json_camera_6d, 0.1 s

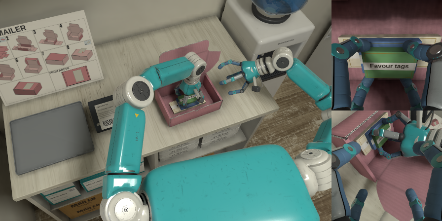R 233 -118 1120, -82 29 49, -39 -91 -11, 92, tips 0 -53 123, 53 0 123, 0 53 123, -53 0 123. L 95 -52 1208, -2 52 86, -38 79 -48, 61, tips 0 37 123, 38 0 123, 0 -37 123, -38 0 123. Base. Camera 1901, 2 -52 -85
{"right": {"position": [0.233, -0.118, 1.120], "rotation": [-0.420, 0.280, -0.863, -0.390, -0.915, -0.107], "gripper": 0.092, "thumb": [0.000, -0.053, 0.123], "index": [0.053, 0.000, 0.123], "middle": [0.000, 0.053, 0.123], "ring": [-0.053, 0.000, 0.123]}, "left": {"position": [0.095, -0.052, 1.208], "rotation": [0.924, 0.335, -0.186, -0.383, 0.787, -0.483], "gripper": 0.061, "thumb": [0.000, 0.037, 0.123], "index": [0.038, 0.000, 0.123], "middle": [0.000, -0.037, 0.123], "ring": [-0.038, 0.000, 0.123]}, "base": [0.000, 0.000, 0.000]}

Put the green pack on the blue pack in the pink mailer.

{"right": {"position": [0.233, -0.118, 1.120], "rotation": [-0.420, 0.280, -0.863, -0.390, -0.915, -0.107], "gripper": 0.092, "thumb": [0.000, -0.053, 0.123], "index": [0.052, 0.000, 0.123], "middle": [0.000, 0.052, 0.123], "ring": [-0.053, 0.000, 0.123]}, "left": {"position": [0.095, -0.052, 1.207], "rotation": [0.923, 0.335, -0.186, -0.383, 0.787, -0.483], "gripper": 0.047, "thumb": [0.000, 0.034, 0.122], "index": [0.033, 0.000, 0.122], "middle": [0.000, -0.032, 0.122], "ring": [-0.033, 0.000, 0.122]}, "base": [0.000, 0.000, 0.000]}
